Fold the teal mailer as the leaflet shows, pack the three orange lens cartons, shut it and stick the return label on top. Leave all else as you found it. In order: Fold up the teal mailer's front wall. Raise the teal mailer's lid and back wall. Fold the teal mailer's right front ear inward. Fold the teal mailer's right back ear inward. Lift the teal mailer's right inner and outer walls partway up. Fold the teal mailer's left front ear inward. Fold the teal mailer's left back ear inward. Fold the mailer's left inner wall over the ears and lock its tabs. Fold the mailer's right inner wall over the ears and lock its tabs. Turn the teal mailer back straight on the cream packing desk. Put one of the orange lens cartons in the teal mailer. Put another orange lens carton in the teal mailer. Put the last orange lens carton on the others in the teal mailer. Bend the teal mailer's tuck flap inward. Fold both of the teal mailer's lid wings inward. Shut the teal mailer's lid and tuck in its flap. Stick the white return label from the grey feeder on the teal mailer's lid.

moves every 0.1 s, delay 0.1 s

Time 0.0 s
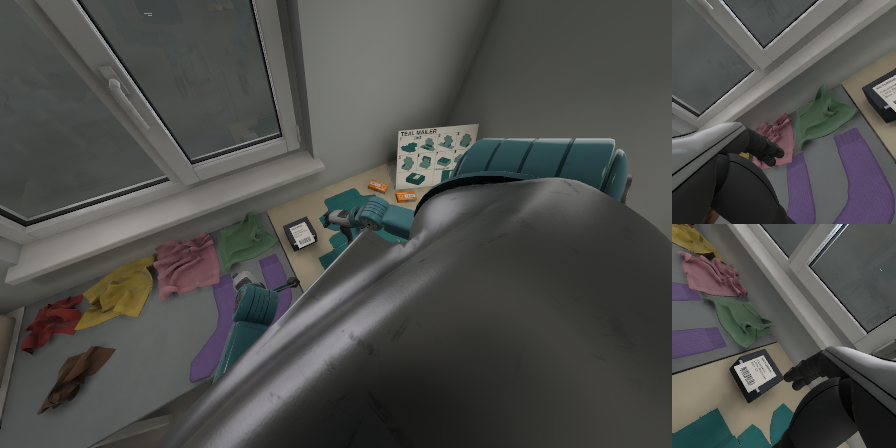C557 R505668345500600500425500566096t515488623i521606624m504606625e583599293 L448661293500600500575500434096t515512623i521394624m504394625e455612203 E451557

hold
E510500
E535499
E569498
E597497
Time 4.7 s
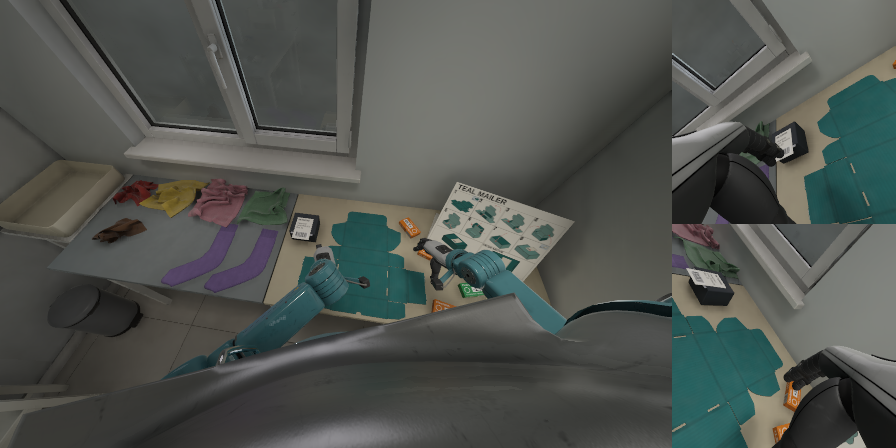C556 R573668321500600500478500598096t515488623i521606624m504606625e606599233 L496661313500600500522500402096t515512623i521394624m504394625e446612240 E487556

hold
hold
hold
hold
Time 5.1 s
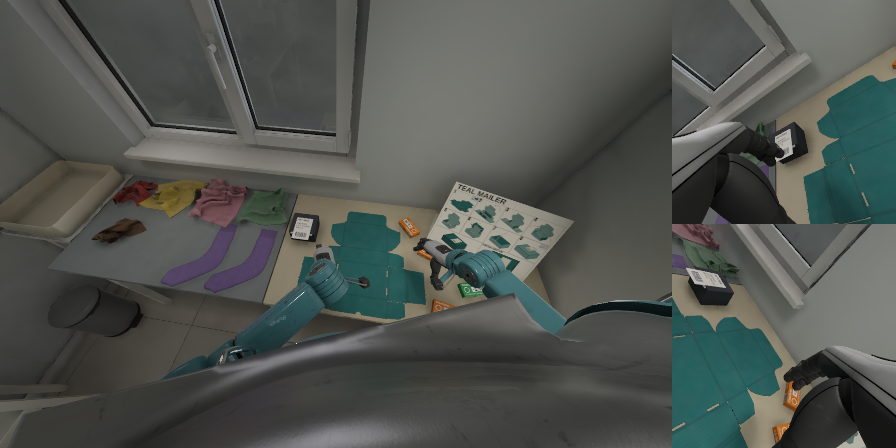C556 R573668321500600500478500598096t515488623i521606624m504606625e605599233 L496661313500600500522500402096t515512623i521394624m504394625e446612240 E487556

hold
hold
Li499500500m500507500
Li497500500m500533494
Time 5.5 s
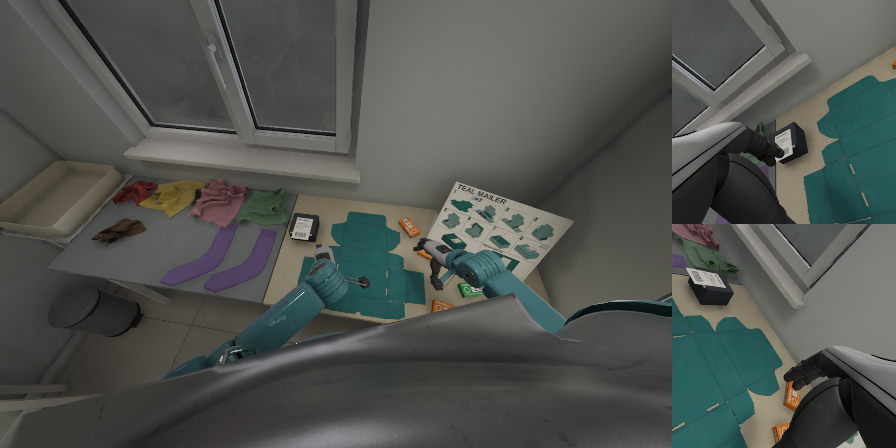C556 R573668321500600500478500598096t515488623i521606624m504606625e605599233 L496661313500600500522500402096t515512623i521394624m504394625e446612240 E487556

Li495500500m501555473
Li495500500m502550457
Lm502527461
hold
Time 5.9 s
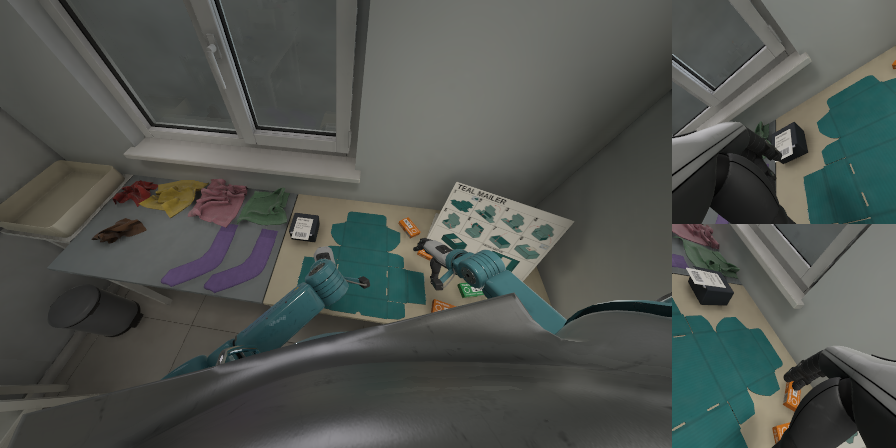C556 R573668321500600500478500598096t515488623i521606624m504606625e605599233 L496661313500600500522500402072t515512623i515395624m506455585e446612240 E487556

hold
Lm500500495
hold
hold
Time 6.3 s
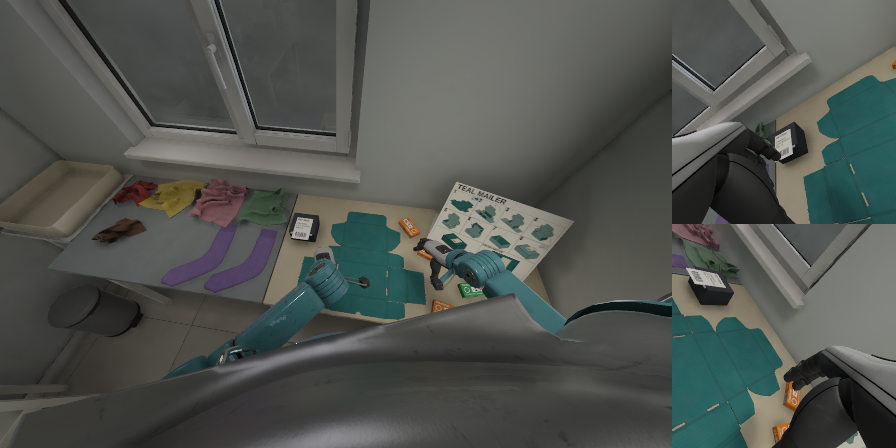C556 R573668321500600500478500598096t515488623i521606624m504606625e605599233 L496661313500600500522500402072t515512623i515395624m506456575e446612240 E487556

Ri499500500m500490500
Ri497500500m500466493
Ri495500500m501445471
Ri495500500m502452457
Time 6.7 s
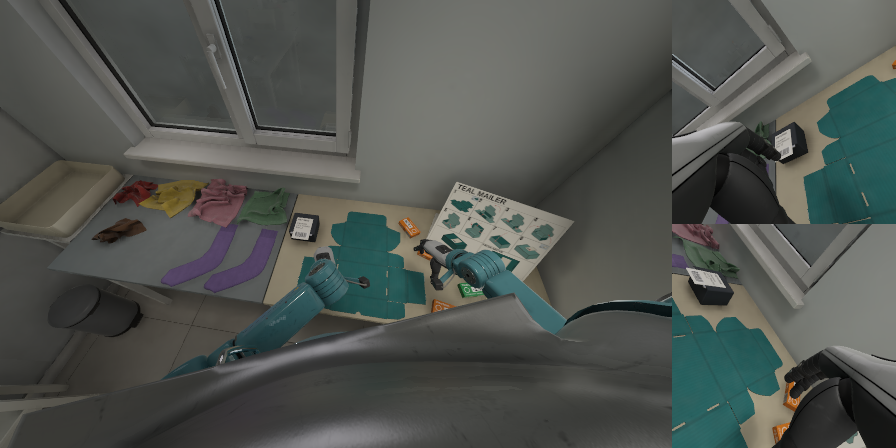C556 R573668321500600500478500598090t515488623i519606624m504581622e605599233 L496661313500600500522500402072t515512623i515395624m506456575e446612240 E487556

Rm502475462
hold
Rm500498493
Rm500499495
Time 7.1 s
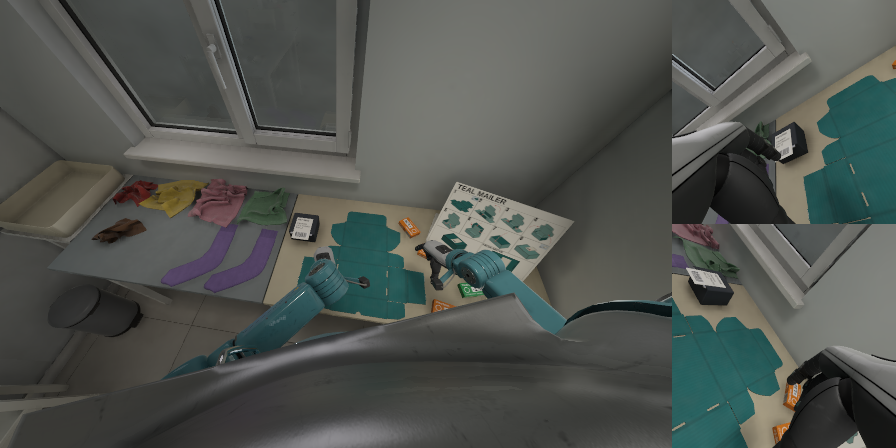C556 R573668321500600500478500598072t515488623i515605624m506544579e605599233 L496661313500600500522500402072t515512623i515395624m506456575e446612240 E487556

hold
hold
hold
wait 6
R496495502500496500500t500503501i500491502 L501495501501504500500t500497501i500509502
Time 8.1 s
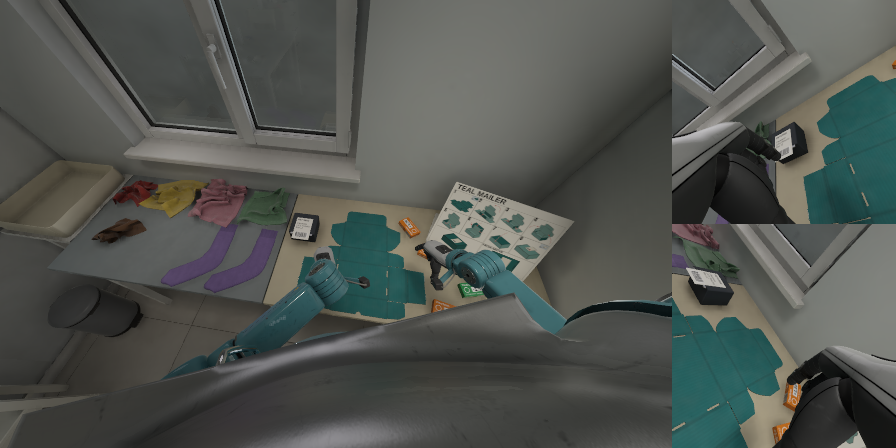C556 R573668321500600500478500598071t515488623i515605624m506543574e605599233 L496661313500600500522500402072t515512623i515395624m506456575e446612240 E487556

R492488504500492500500t500509502i500490502 L503490501501509500500t500491502i500514502
R488481507500487500500t500511501i500491501 L504484502502514499500t500489501i500516497
R486477508500484500500t500506500i500495500 L505480503503517499500t500488500i500512492
R484474509500482500500t500503500i500497500 L505479503503519499500t500491498i500508490
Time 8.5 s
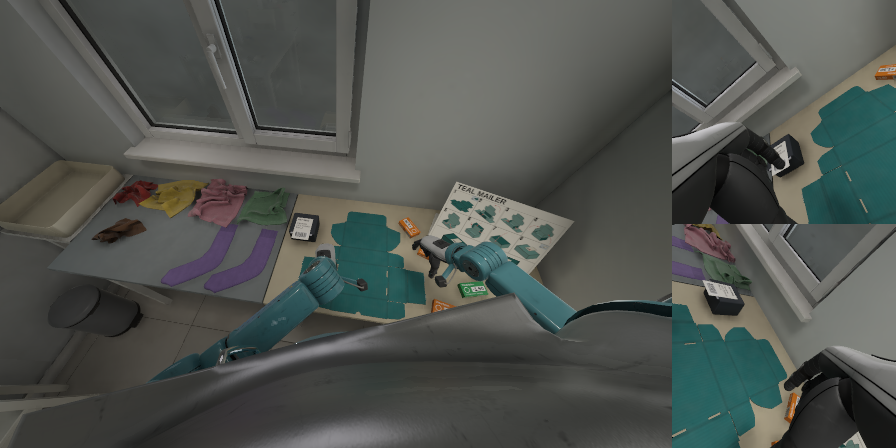C556 R570662323500600500465500594056t515498625i515594626m506543574e609597237 L497656313501600502507502400053t515502625i515412623m506456575e443612240 E487556

R483474509499482500500i500499500 L506479503503520499500t500491492i500503492
R483474509499481500500t500507501i500494501m500500499 L506478503503520499500t500491489i500503493
R483474509500481501500t500501500i500499500m500501500 L506478503503520499500t500497494i500502495
R484474509500482501500t500502500i500497500m500500499 L506478503503519499500t500496491e480491516
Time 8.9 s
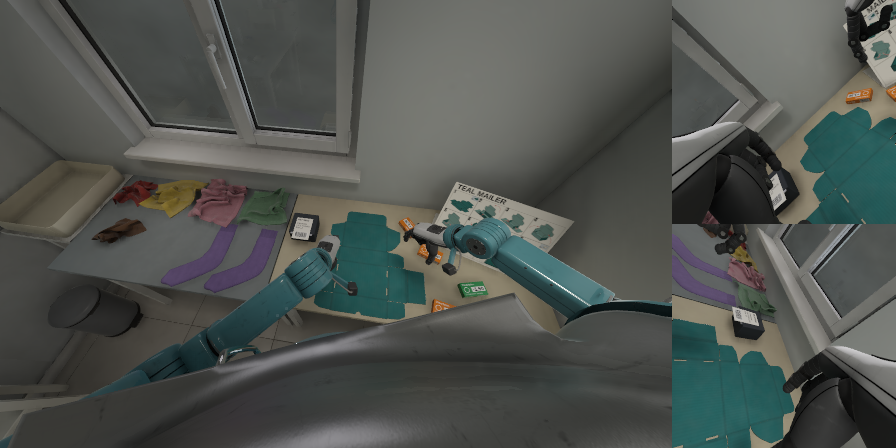C556 R563651327501600500441500581050t515501625i515590626m506543574e617589249 L500647315503600507479507403037t516490616i515419612m506456575e435610244 E487556

R484474509500482501500t500508500i500491500m500500498 L506478503503519499500t499497499i500503500m500500499
R483474510500481500500t500499500i500501500m500500501 L505479503503520499500t499499497i500500499
R483474510500481500500t500498499i500505499m500500501 L505479503502520499500t500499498i500499500
R483474510499482500500i500507499 L505478503502519498500t500500497i500499500
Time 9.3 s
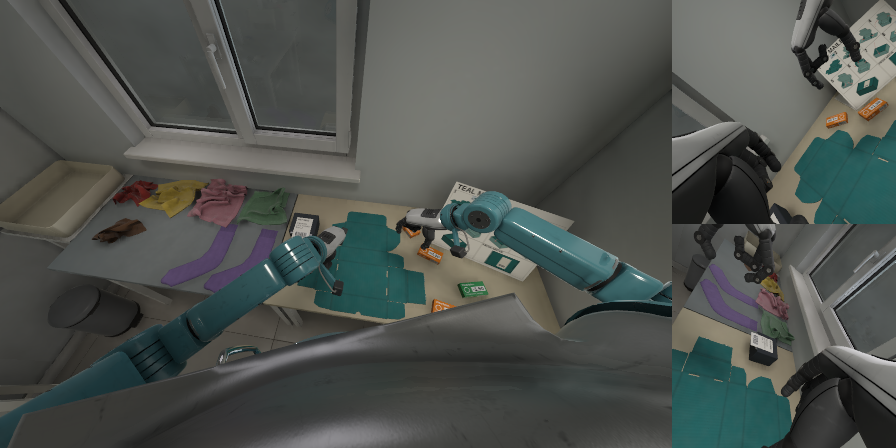C556 R555639331501600501420500560049t515502625i515589626m506544574e620582263 L503637316507599510449512415034t515487611i515420610m506456574e426604252 E487556

R484474509499482501500 L505479503503518498500
R484474509500482501500i500501500 L505483502502515499500t500500499
R484475508500483500500 L503488502501511500500
R487480507500486500500 L502493501
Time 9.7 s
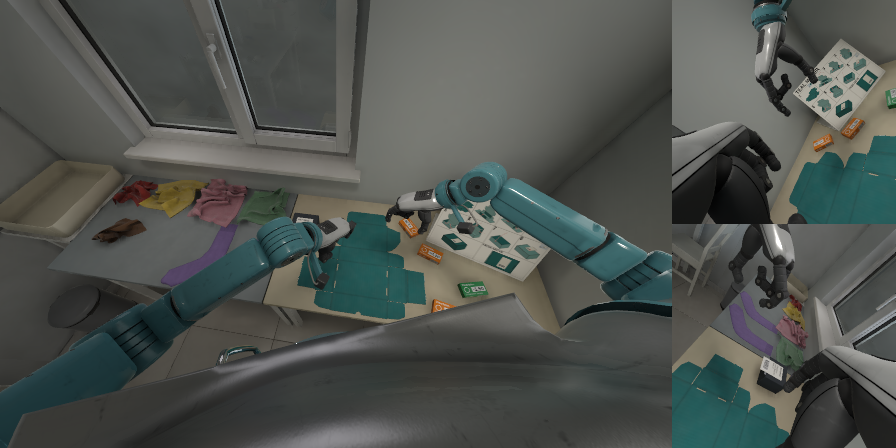C556 R548628335500600500407500537052t515501624i515592625m506544574e617581273 L505630317510599511432515428034t515487609i515420611m506456574e421599258 E487556

R491487505500490500500 L500498500500502499500
R496494502
R499497501
hold
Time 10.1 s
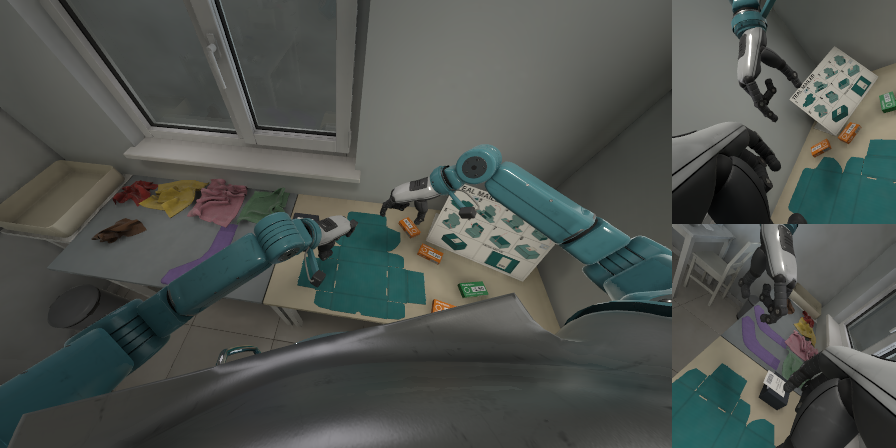C556 R546625336500600500404500529052t515501624i515592625m506544574e615581277 L505629317511599511431516430034t515487609i515420611m506456574e421599259 E487556

hold
hold
R500502500 L500501501
R500504500e499505500 L500504500e501504500
R500508500e499508500 L501508500e502509499
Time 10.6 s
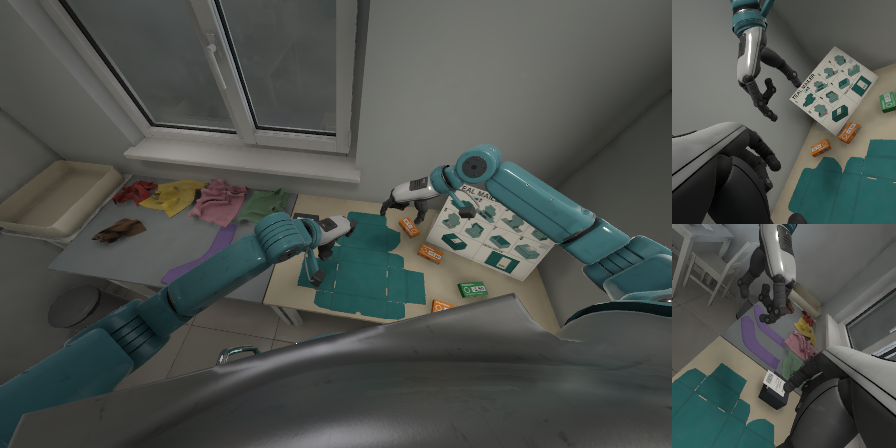C556 R546625336500600500404500529052t515501624i515592625m506544574e614581277 L505629317511599511431516430034t515487609i515420611m506456574e421599259 E487556

R500512500e500512501 L501512500e503515498
R500515500e501515501 L500515501e503518498
R500519500e501518501 L500519500e502522498
R500523500e501520501 L500523500e502524498
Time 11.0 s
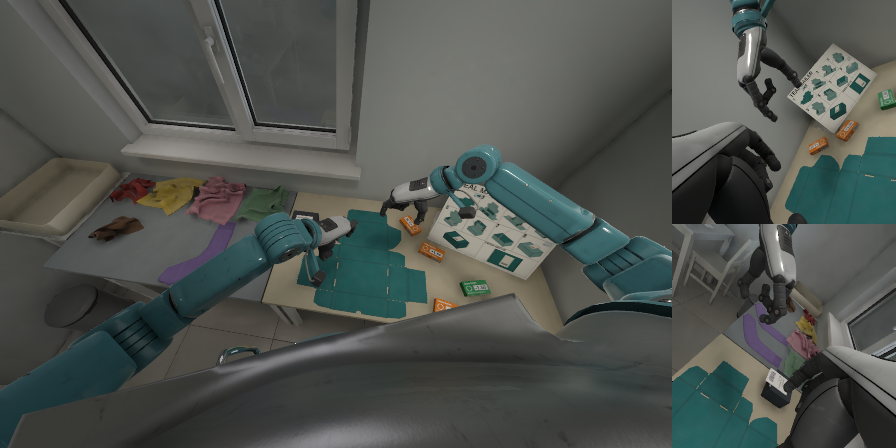C556 R546625336500600500404500529052t515501624i515592625m506544574e614580277 L505629317511599511431516430034t515487609i515420611m506456574e422599258 E487556

R500527500e500522500 L500527500e502525497
R500527500e500522500 L500527500e502525497
R500525500e500522500 L500525500e502524498
R500522500e500522501 L500522500e501523499
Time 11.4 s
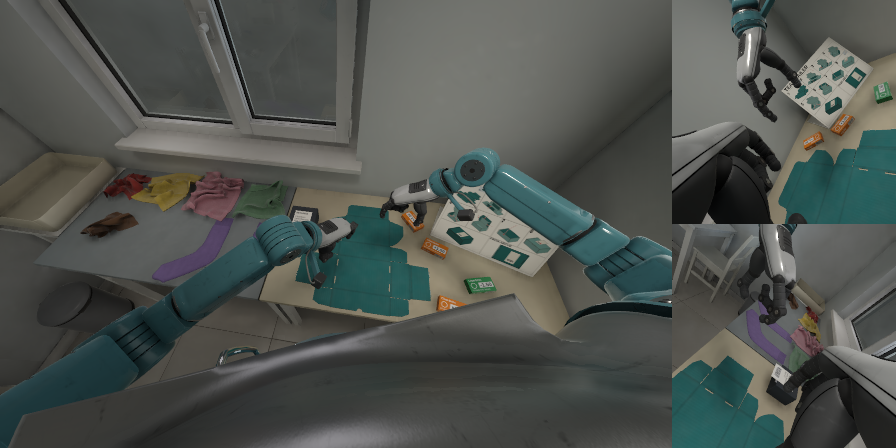C556 R546627336500600500404500529052t515501624i515592625m506544574e615580277 L505631317511599511431516430034t515487609i515420611m506456574e423600256 E487556

R500521500e500521501 L499521500e501523499
R500521500e500521501 L500521500e501523499
R500520500e501520501 L500521500e501523500
R500521500e501521501 L500522500e501523500
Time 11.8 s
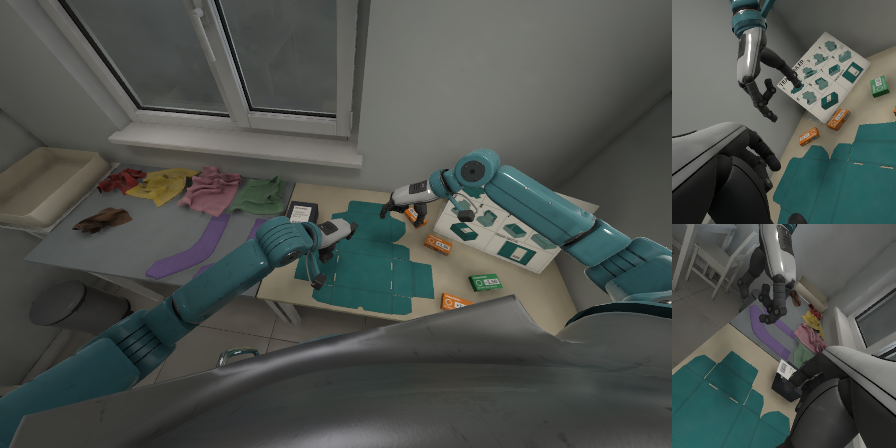C556 R546627336500600500404500529052t515501624i515592625m506544574e615580276 L505631316511599511431516430034t515487609i515420611m506456574e423601255 E487556

R500521500e501521501 L500521500e501523500
R500522500e500521501 L500522500e501523500
R500522500e501521501 L500521500e501523500
R500523500e500521501 L500523500e501524499
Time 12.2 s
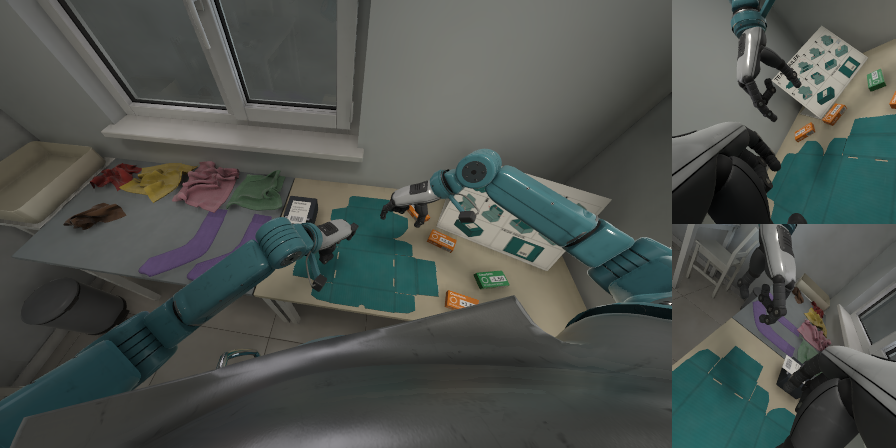C556 R546627335500600500404500529052t515501624i515592625m506544574e616581276 L505631315511599511431516430034t515487609i515420611m506456574e424602254 E487556

R500522500e501521501 L500522500e501523500
R500521500e501521501 L500521500e501523500
R500521500e501521501 L500521500e501523500
R500521500499500500500e501520502 L500521500e501523500
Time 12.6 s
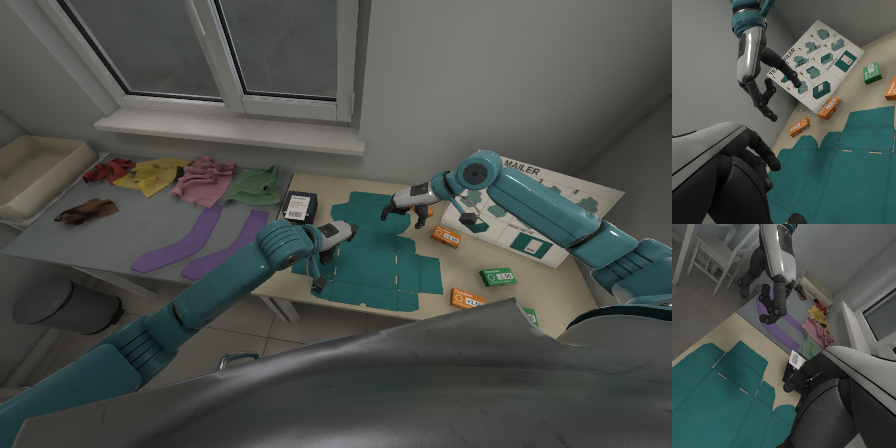C556 R546627334500600500404500529052t515501624i515592625m506544574e616580275 L505631314511599511431516430034t515487609i515420611m506456574e424603253 E487556

R500522500e501520502 L500522500e501523500
R500521500e501520501 L500521500e501523501
R500521500e501521501 L500521500e501523501
R500522500e501520501 L500521500e501523501
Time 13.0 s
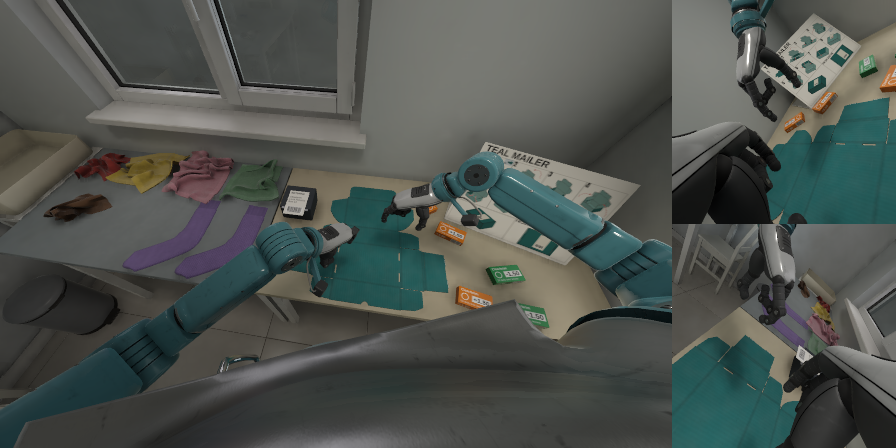C556 R546626332500600500404500529052t515501624i515592625m506544574e617580274 L506631313511599511431516430034t515487609i515420611m506456574e425604252 E487556

R500522500e502520501 L500522500e501523500
R500521500e502520501 L500521500e501523500
R500521500e502520501 L500521500e501524500
R500522500e502520501 L500521500e501524500
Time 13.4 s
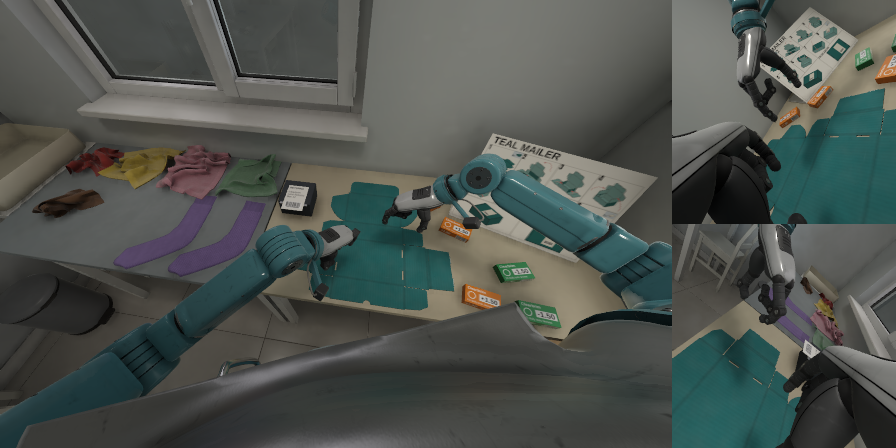C556 R547627331500600500404500529052t515501624i515592625m506544574e618578273 L506631312511599511431516430034t515487609i515420611m506456574e425603250 E487556

R500521500e502519501 L500521500e501524501
R500521500e502519501 L500522500e501524500
R500521500e502519501 L500522500e502524500
R500520500e502518502 L500520500e502524501
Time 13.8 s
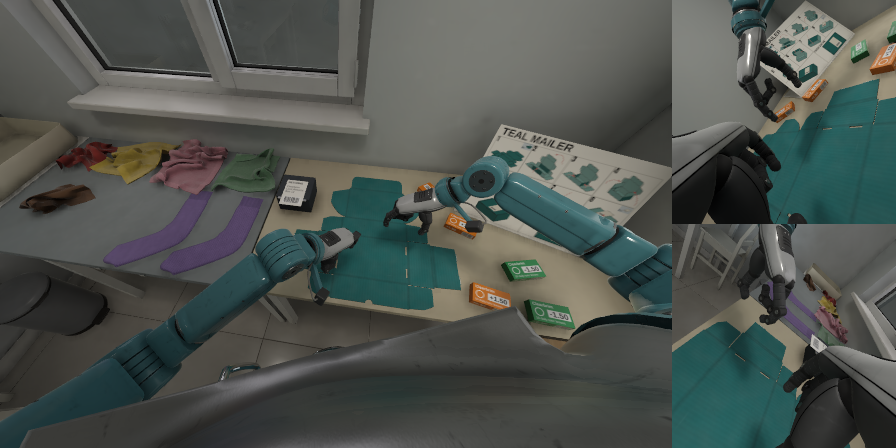C556 R547627328500600500404500529052t515501624i515592625m506544574e619578272 L507631309511599511431516430034t515487609i515420611m506456574e426606248 E487556

R500517500e503517502 L500517500e502524502
R500513500e503515502 L500514500e502522503
R500509500e503510502 L500509500e502516502
R500505500 L500505500e502508500
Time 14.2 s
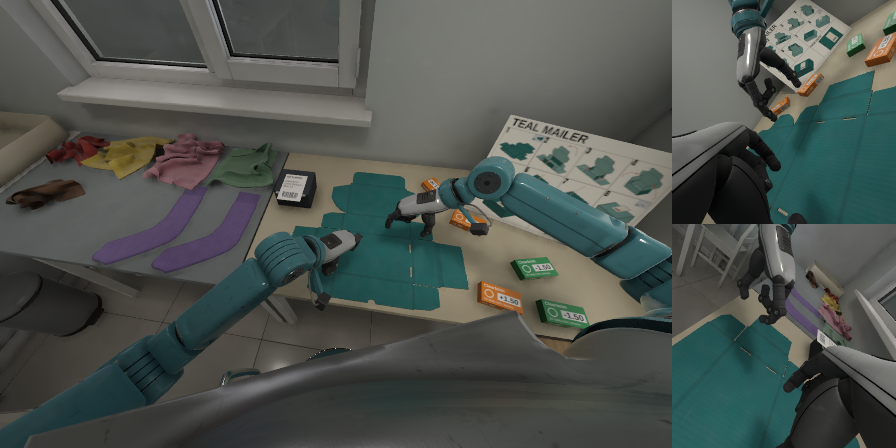C556 R548624326500600500404500529052t515501624i515592625m506544574e621576270 L507629307511599511431516430034t515487609i515420611m506456574e427606246 E487556

hold
hold
hold
hold
hold
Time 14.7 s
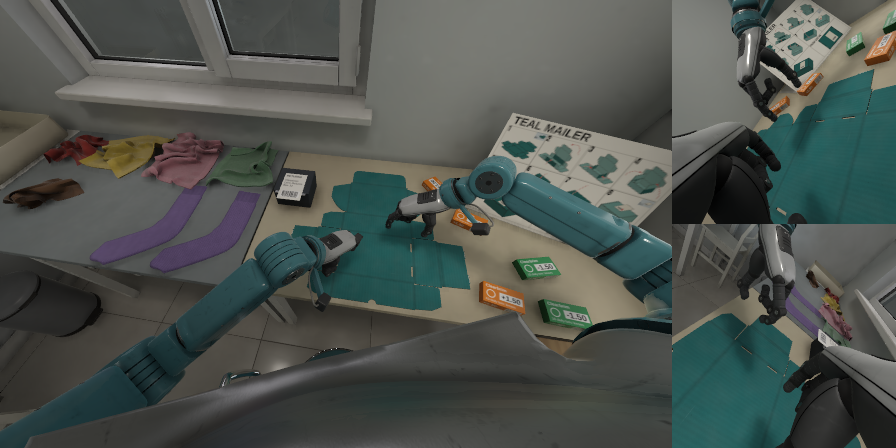C556 R548624326500600500404500529052t515501624i515592625m506544574e621576270 L507629307511599511431516430034t515487609i515420611m506456574e428607246 E487556

R497509501501499500500 L503511498
R494520502 L507523495500500501500
R490531502 L514532488
R488537502 L520535479
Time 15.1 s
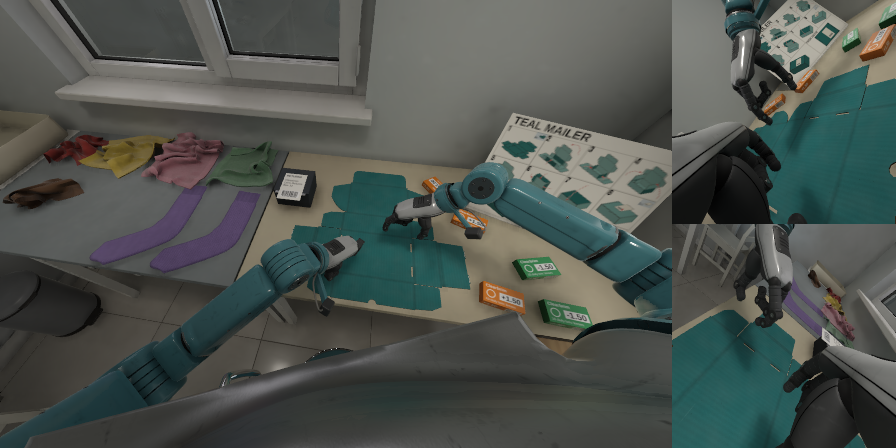C556 R546630327500600500404500528052t515501624i515592625m506544574e620578270 L509635305510599511431515430034t515487609i515420611m506456574e428608244 E487556

R488540502 L524533472
R489539502 L524529469
R491533501 L520524475
R493525501 L515518484
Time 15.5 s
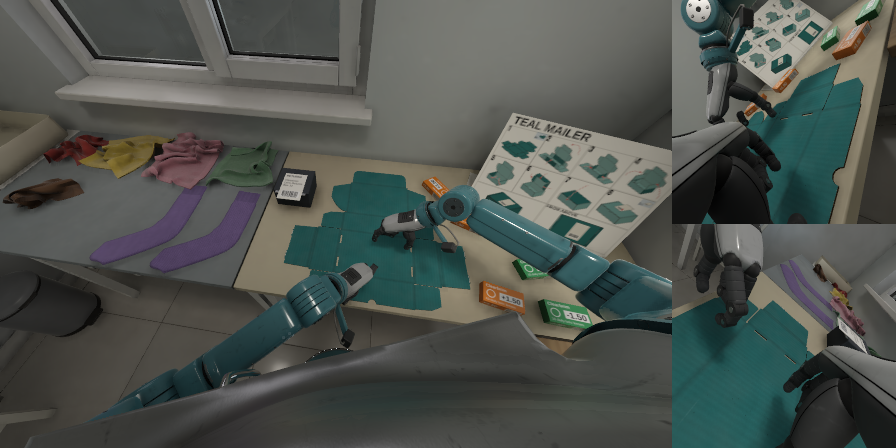C556 R541647327500600500404500528052t515501624i515592625m506544574e611589270 L520649293510599511431515430034t515487609i515420611m506456574e436613233 E487556

R496517501 L509510493
R498512500 L504504498
R500509500
R501508500
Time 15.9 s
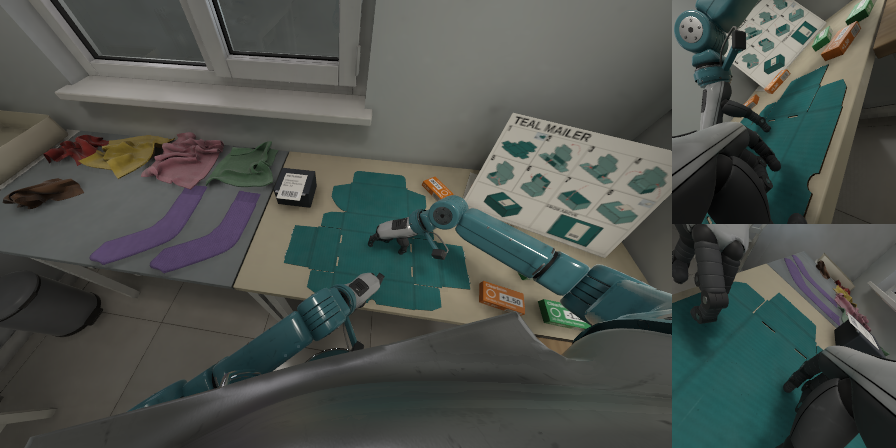C556 R540653328500600501404500528051t515501624i515592625m506544574e609591270 L522652291510599511431515430034t515487609i515420611m506456574e438613231 E487556

R501506500500500500500
hold
hold
Rt499501501
Ri499501500
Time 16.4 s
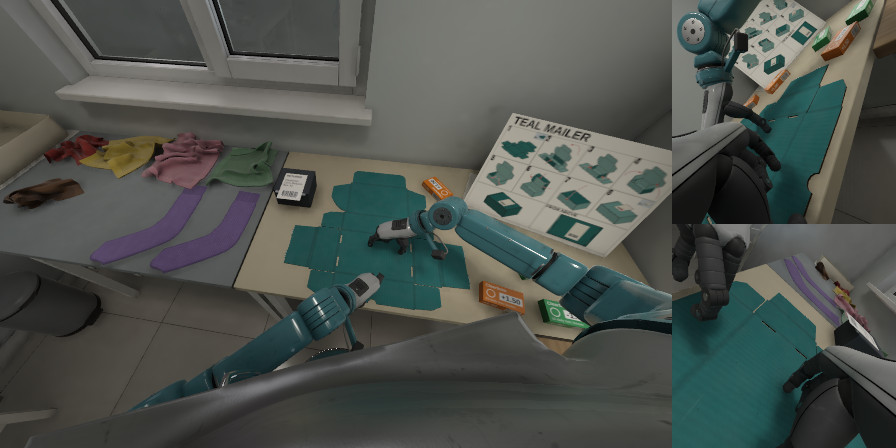C556 R540653328499600501404499528052t516501624i516592625m506544574e609591270 L522652292511599511431515430034t515487609i515420611m506456574e438613232 E487556

hold
L500500501500499500500
Ri499502500 L500501501
L500501501
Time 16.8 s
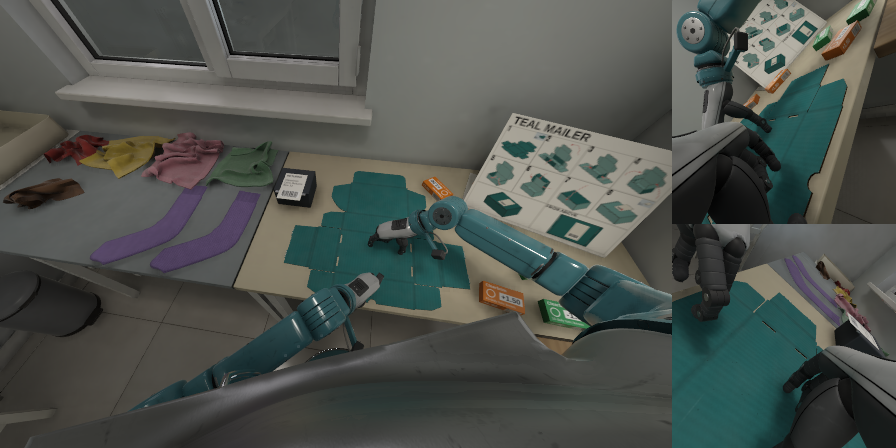C556 R540653328500600501404500528051t515501625i515592625m506544574e609591270 L522652292510599511431515429034t515487609i515420611m506456574e438613231 E487556

hold
L500500501
Rt500502500i500498500
Rt500506500i500493500m500500498
R501508500t500509501i500490501m500500497 L500504501
R502510500t500508501i500492501m500500497 L500510502
R502512499t500507501i500495501m500500497 L500512503
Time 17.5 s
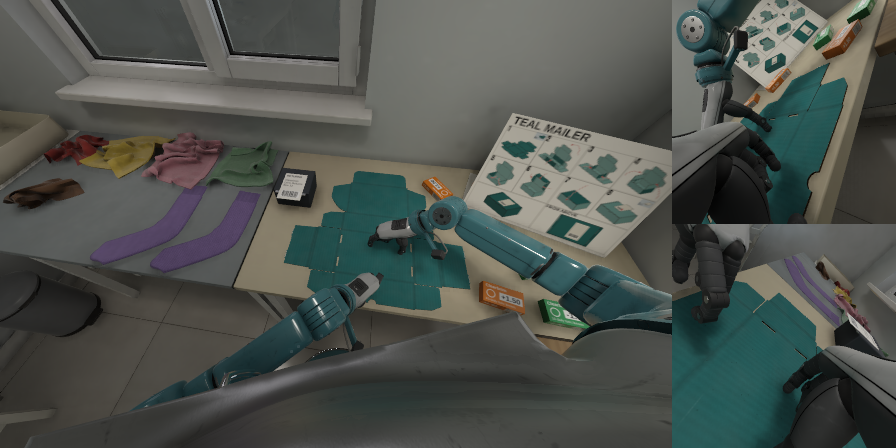C556 R540653328499600501404499528052t516500625i515591626m506544572e609591270 L522653292511599511431516429034t515487609i515420611m506456574e438613232 E487556

R502514499t500507500m500500497 L501508505
R503515499t500510500i500493500m500500497 L501504507
Rt500511500i500492500m500500497 L501501508
R503515499t500510501i500493500m500500497 L501501506
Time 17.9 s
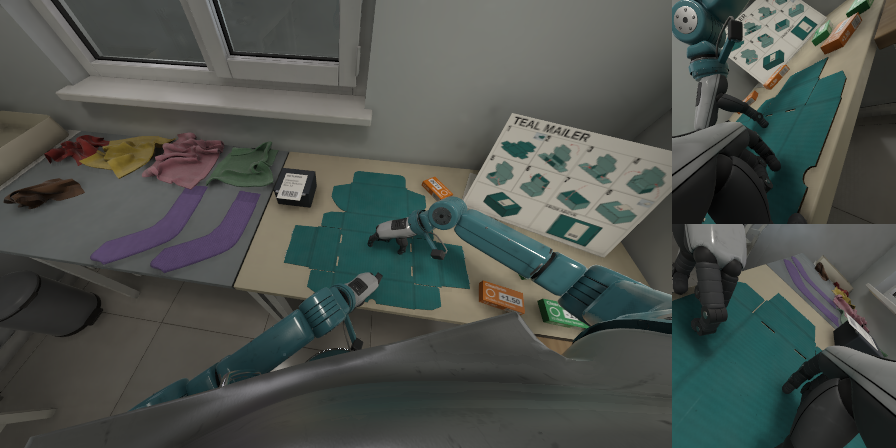C556 R539653329499600501404499528052t516500624i516590625m506544568e609591271 L522656294510599511431515429034t515487609i515420611m506456574e439613233 E487556

Rt500508501i500495501m500500497
Rt499507501i499497501m500501498
Rt499506500i499498500m500500501
Rt499505501i499499500m500500503
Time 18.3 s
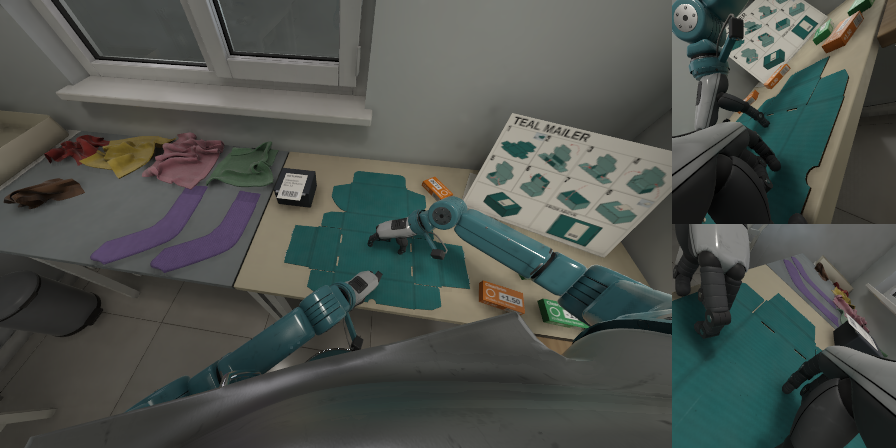C556 R539653329499600501404499528053t516499624i516590626m506544565e609591271 L522656295510599511431515429034t515487609i515420611m506456574e439613233 E487556

Rt499504501i499500500m500499504
Rm500500503 L501500504
Ri499501500m500500503 L501501506t500499500
Rt499503500 L501501506
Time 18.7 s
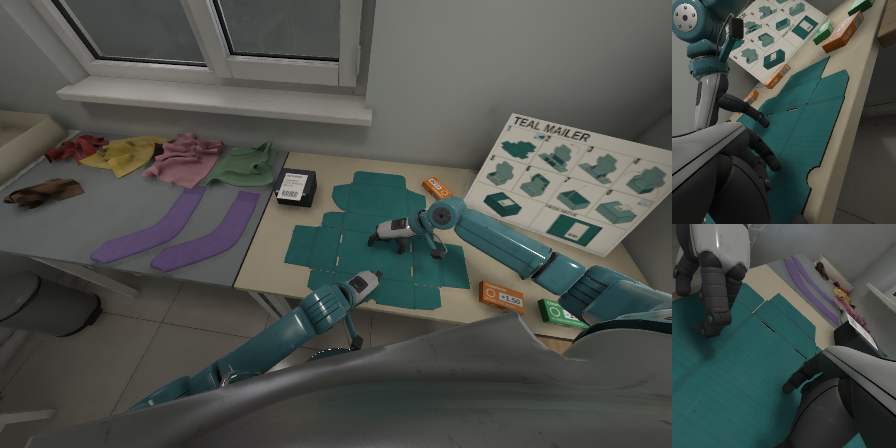C556 R539653329499600501404499528052t516499624i515590626m506544569e609591271 L522656295510599511431515429035t516488610i515420611m506456574e439613234 E487556

Rt500504500m500500502 L501500505
Ri499500500 L501497505
L502492505t498497499
Ri500501500 L502486507
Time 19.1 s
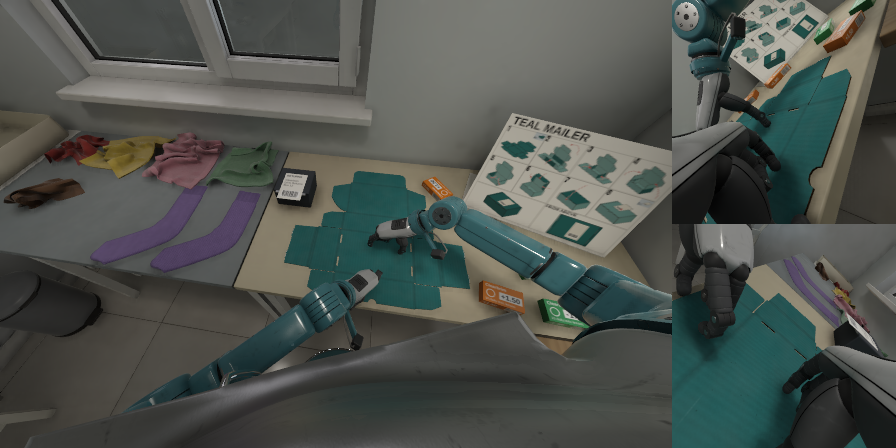C556 R539653329499600501404499528052t516499624i515590625m506544571e609591271 L522655295510599511431515429036t517489610i515420611m506456574e440613234 E487556

Rt500503500 L502482509t497496498
Rm500500501 L502481512
L502483512t497498499
L502485511t500501500
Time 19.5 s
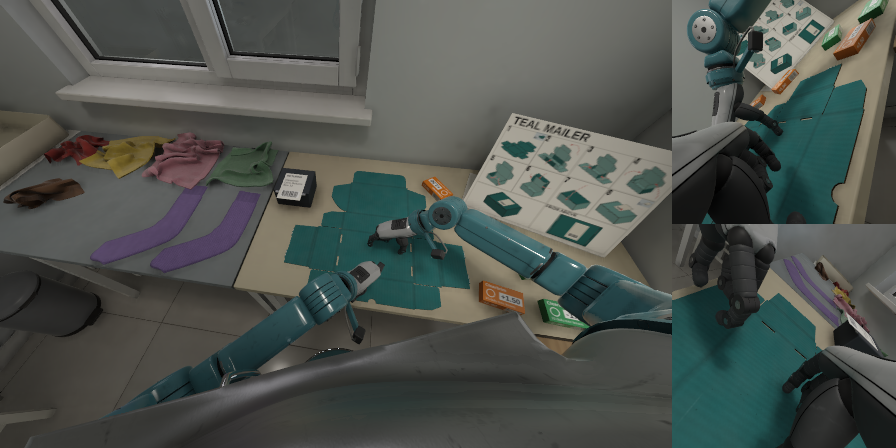C556 R539653329499600501404499528052t516500624i516591625m506544572e608591271 L523648298511599512431516429032t515485609i515420611m506456574e440612237 E487556

Rt499502501 L502485513
L502487515
L502490517
Rm500500501 L503493517
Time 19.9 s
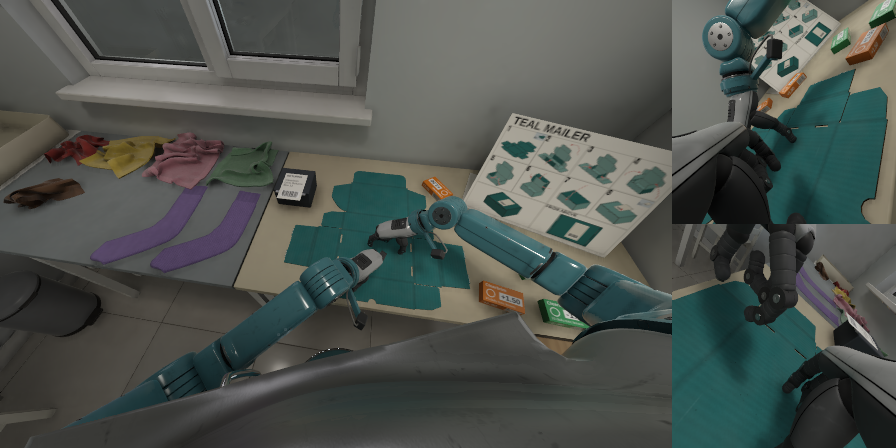C556 R540653329499600501404499528052t516499624i516590625m506544572e609591271 L523642304510599511431515429033t515486609i515420611m506456574e442610243 E487556

L503495517
L502498511
hold
L500500502
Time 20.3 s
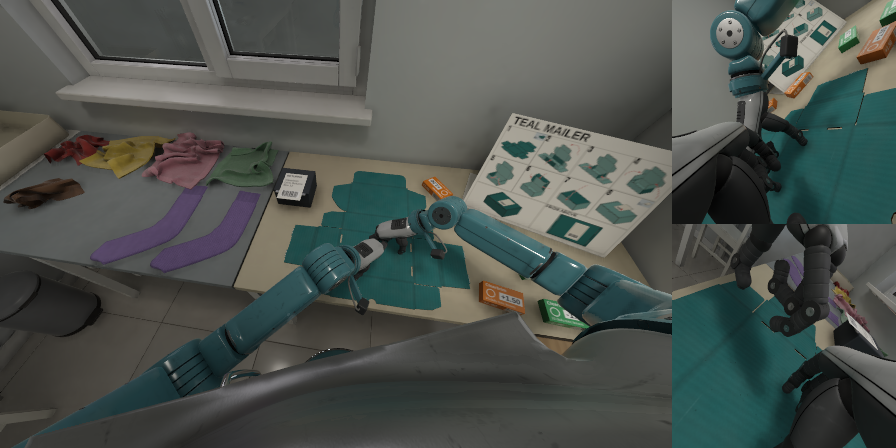C556 R539653329499600501404499528052t516499624i516590625m506544573e608591271 L524640308510599511431515429034t515486609i515420611m506456574e444609246 E487556

hold
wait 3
L501502501
hold
hold
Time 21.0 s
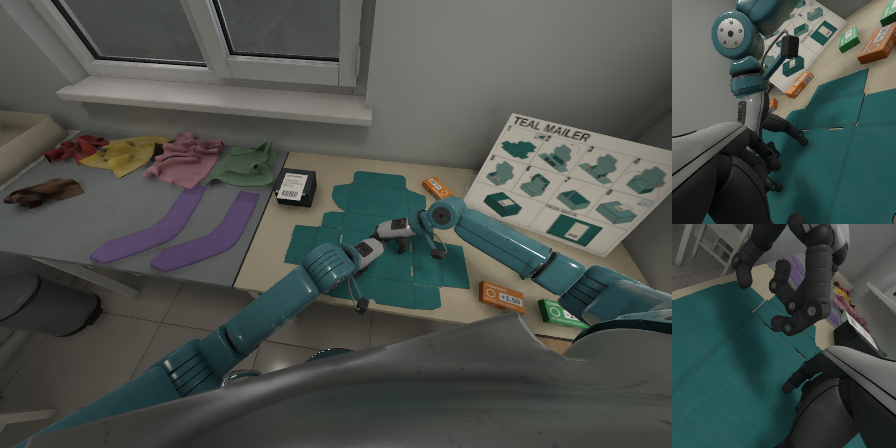C556 R539653329499600501404499528052t516499624i516590625m506544573e608591271 L524640308510599512431516429034t515486609i515420611m506456574e444609246 E487556

hold
L500506496
L499512490
L498515486e492504489
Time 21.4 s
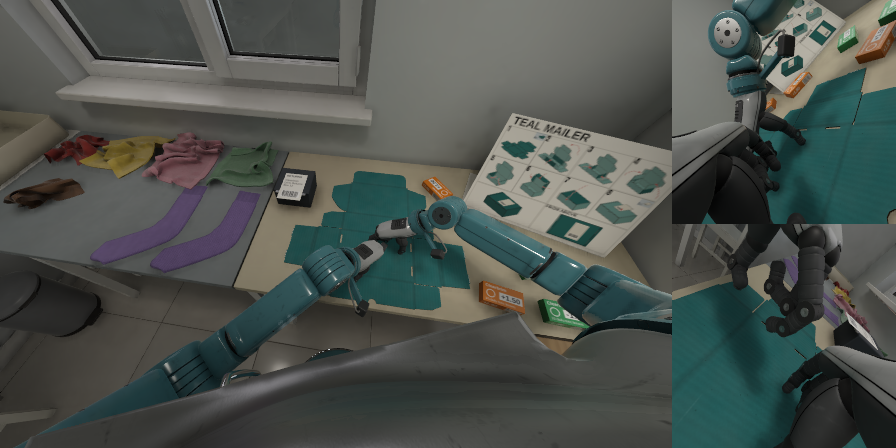C556 R539653329499600501404499528052t516499624i516590625m506544573e608591271 L524642306511599511431516429034t515486609i515420611m506456574e443610244 E487556

L497515485
L498516484
L498516485
L498516485
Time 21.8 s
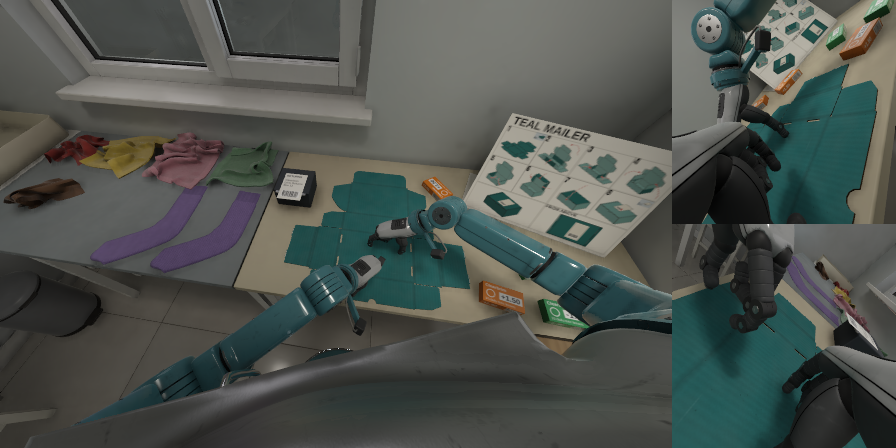C556 R539653329499600501404499528052t516499624i516590625m506544573e608591271 L523648300510599511431516429034t515486609i515420611m506456574e441611240 E487556

L498516485
L498515486
L498514489
L499511497
